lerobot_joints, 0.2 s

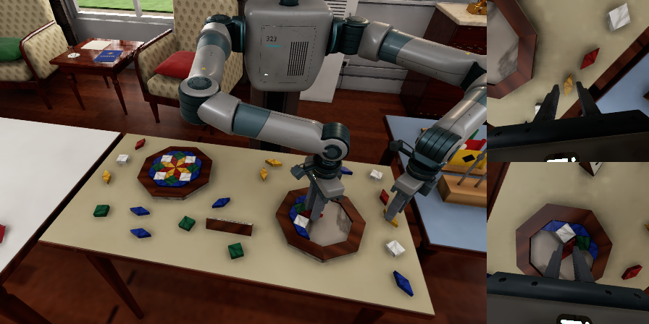R joints 88 7 -94 81 -92 85 -31, 628 56 50, 0 0 -100, -96 -27 0, 23. L joints 90 48 -99 99 -92 81 -91, 619 301 39, 0 0 -100, -61 79 0, 41. Torso joints 646. Base. Camera 1113 -145 695, -73 0 -68, -1 100 1
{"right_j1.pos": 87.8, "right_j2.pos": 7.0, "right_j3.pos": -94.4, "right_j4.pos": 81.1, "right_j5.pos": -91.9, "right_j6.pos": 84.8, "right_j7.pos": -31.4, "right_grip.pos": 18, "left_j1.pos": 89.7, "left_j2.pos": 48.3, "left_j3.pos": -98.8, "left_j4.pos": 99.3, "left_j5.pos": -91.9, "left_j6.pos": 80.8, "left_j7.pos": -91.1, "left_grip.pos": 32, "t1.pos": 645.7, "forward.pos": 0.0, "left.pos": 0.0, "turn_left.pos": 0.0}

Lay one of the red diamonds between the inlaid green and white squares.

{"right_j1.pos": 87.3, "right_j2.pos": 7.8, "right_j3.pos": -94.7, "right_j4.pos": 82.0, "right_j5.pos": -92.4, "right_j6.pos": 84.4, "right_j7.pos": -31.3, "right_grip.pos": 0, "left_j1.pos": 88.6, "left_j2.pos": 48.1, "left_j3.pos": -99.1, "left_j4.pos": 98.9, "left_j5.pos": -92.8, "left_j6.pos": 79.8, "left_j7.pos": -91.2, "left_grip.pos": 32, "t1.pos": 645.8, "forward.pos": -0.1, "left.pos": 0.0, "turn_left.pos": 0.0}
